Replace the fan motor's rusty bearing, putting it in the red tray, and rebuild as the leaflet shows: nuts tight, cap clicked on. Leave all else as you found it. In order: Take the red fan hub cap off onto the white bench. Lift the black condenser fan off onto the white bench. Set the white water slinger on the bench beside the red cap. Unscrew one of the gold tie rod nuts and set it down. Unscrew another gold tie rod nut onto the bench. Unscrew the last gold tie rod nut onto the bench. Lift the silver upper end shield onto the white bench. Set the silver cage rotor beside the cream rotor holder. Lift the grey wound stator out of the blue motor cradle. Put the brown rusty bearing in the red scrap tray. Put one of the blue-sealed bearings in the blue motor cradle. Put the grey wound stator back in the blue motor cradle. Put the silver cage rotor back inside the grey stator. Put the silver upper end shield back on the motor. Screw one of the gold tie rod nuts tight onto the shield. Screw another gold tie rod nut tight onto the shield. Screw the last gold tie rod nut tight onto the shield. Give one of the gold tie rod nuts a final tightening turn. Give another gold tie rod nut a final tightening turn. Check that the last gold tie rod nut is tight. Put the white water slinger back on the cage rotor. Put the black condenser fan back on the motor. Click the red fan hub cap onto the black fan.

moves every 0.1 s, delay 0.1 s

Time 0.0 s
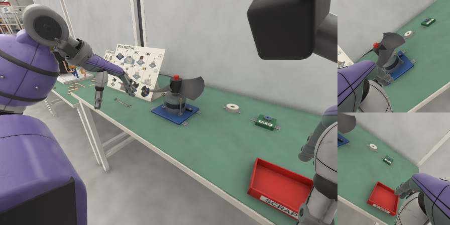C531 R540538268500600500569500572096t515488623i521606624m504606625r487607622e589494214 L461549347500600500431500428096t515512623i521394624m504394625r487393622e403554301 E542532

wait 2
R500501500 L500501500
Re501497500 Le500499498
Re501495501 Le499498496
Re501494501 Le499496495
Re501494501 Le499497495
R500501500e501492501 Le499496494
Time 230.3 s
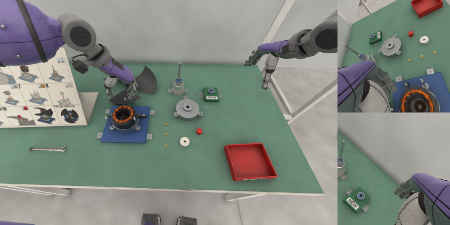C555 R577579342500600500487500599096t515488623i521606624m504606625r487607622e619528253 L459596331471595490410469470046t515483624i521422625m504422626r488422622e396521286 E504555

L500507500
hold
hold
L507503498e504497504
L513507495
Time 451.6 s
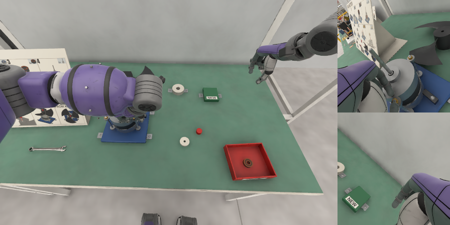C555 R578582343500600500487500599022t515521624i515573626m507543574r490540566e617536253 L469610317506600504595495469006t518468606i518438608m506457574r490460565e418549297 E504555

hold
L500500500
Lt500495500i501505500
L500500500e500494503
Li501505500e501492504
L500500500500501500500t500502500i500505500
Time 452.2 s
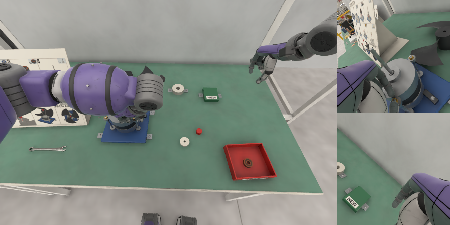C555 R578582343500600500487500599022t515521624i515573626m507543574r490540566e618536253 L469610317507600504595495469001t517465607i519442608m506456574r490460565e418548298 E504555

Li500505500e500494502
Lt500501499i500501499
L501500499499504500500t500497498i500502498m500500499r500500499
L501500499499512500500m500500497r500500497
L500500501500524500500t501496499i501504498
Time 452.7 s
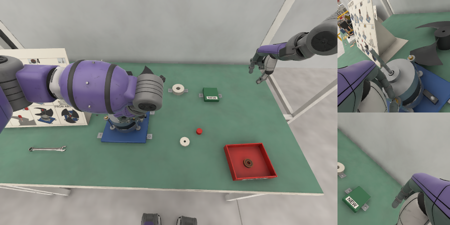C555 R578581343500600500487500599022t515521624i515573626m507543574r490540566e618536253 L469609317507600503593495464000t517466606i519445608m506456574r490460565e417545298 E504555

L499501501500536500500i501505498m500500497r500500497e480485492
L499501502500545500500t501495498i501506497m500500497r500500497
L500501502500547500500t500494498i501507497m500500497
L501501502500548500500m500500497r500500497
L501501502500548500500t501494497m500500497
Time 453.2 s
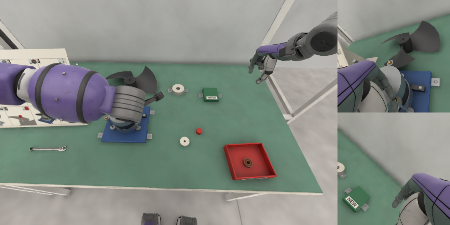C555 R578582343500600500487500599022t515521624i515573626m507543574r490540566e618536254 L469610318507600498547495412000t517465606i519445608m506456569r490460560e404538292 E504555

L501501501500548499500m500500497r500499498
L501501501500548499500e472484474
L502501501500549500500m500500497r500499498
L502501500499548500500
L502502499499545500500e495480495
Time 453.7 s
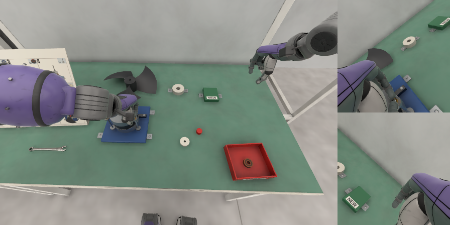C555 R578582343500600500487500599022t515521624i515573626m507543574r490540566e618536253 L469610319502600493462495408000t517465606i519445608m506456564r490458557e391530280 E504555

L502502499499542499500m500499499r499499499
L502502498499538499500
L502501498500532500500
L501501499500527501500e514481514
L501501500500524501500e506500507
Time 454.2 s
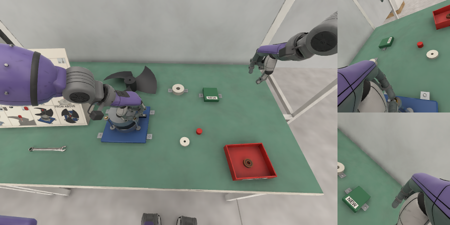C555 R578582343500600500487500599022t515521624i515573626m507543574r490540566e618536253 L470610319498600493412495453000t517465606i519445608m506455563r489457556e396517285 E504555

L501501499500525500500e499518501
L501502499500532500500e498531500
L501502498499539500500
L501501498499545500500
L502501498499547500500
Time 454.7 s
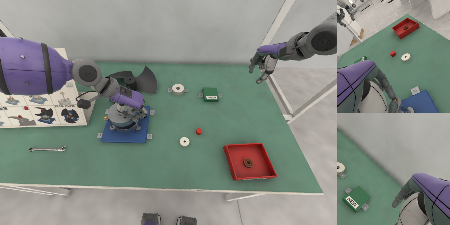C555 R578581343500600500487500599022t515521624i515573626m507543574r490540566e618536253 L470609319494600496400495507000t517465606i519445608m506455563r489457556e398528288 E504555

L501501497499549500500
L501501497499549500500e531506524
L501502497500548501500
L500502497500548501500
L500502497500549501500e533500519
